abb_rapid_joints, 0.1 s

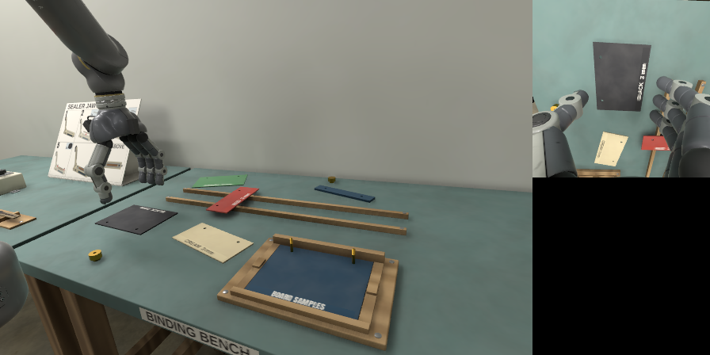R joints 11 13 17 122 -19 53 7, 488 34 89, 0 0 -100, 98 -21 0, 101, tips 0 -64 176, 30 61 178, 0 61 178, -30 61 178. Torso joints 619. Base. Camera -67 -480 302, 90 29 -31, 28 -96 -8
MoveAbsJ [11.2,12.9,17.1,122.2,-19.1,53.3,6.8], vmax, fine, tool0;
g_MoveTo 101.5;
Set_thumb [0.0,-63.8,176.0];
Set_index [30.3,61.0,178.0];
Set_middle [0.0,61.0,178.0];
Set_ring [-30.3,61.0,178.0];
Set_torso [618.6];
Set_base [0.0,0.0,0.0];

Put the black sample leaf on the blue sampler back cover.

MoveAbsJ [11.1,13.3,17.0,122.4,-19.0,52.5,7.2], vmax, fine, tool0;
g_MoveTo 101.1;
Set_thumb [0.0,-63.5,175.4];
Set_index [30.3,61.9,178.0];
Set_middle [0.0,60.9,178.0];
